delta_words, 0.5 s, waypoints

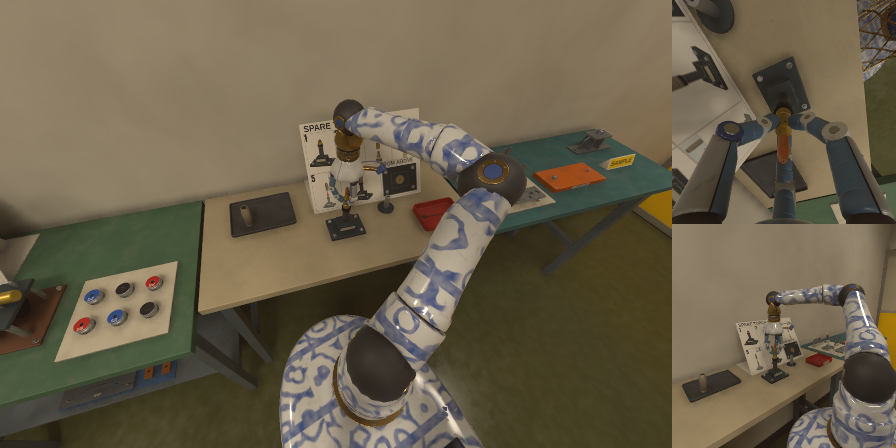R 32 536 559, 0 100 0, -60 0 -80, 12, tips 0 -15 147, 12 7 146, -11 7 147. Base. Camera 678, 0 76 65, 100 0 0

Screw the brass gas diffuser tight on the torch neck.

R right 1 up 1 near 1 cw 63 close 12t500515493i486492492m516490490 B500500500
